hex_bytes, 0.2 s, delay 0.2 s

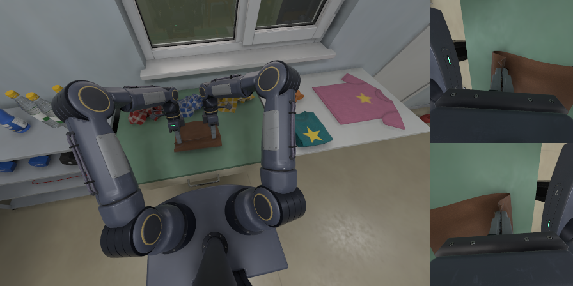R -6 625 401, 9 87 -49, 15 -50 -85, 2. L -180 624 370, 9 87 -49, -15 50 85, 2. Base. Head -10 60. Camera 1432, 0 87 49, 100 0 0

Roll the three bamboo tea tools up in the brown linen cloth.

8067BA7F976B800801F917FC84A8048987FC802F8C800800800800800
